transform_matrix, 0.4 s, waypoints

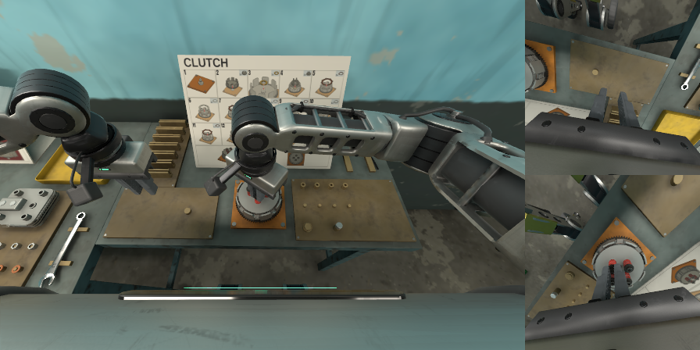R 312 11 94, 0 0 -100, 59 81 0, 8. L 306 250 133, 0 0 -100, 1 100 0, 22. Base. Head 0 57. Camera 110 0 489, 54 0 -84, 0 -100 0
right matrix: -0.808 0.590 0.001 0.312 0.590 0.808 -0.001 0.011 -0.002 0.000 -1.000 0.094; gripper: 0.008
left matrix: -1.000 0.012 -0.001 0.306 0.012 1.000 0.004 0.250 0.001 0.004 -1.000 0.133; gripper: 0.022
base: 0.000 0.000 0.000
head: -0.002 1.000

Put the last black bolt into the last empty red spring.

right matrix: -0.438 0.899 -0.001 0.312 0.899 0.438 -0.001 0.011 -0.001 -0.001 -1.000 0.094; gripper: 0.023
head: 0.000 0.998
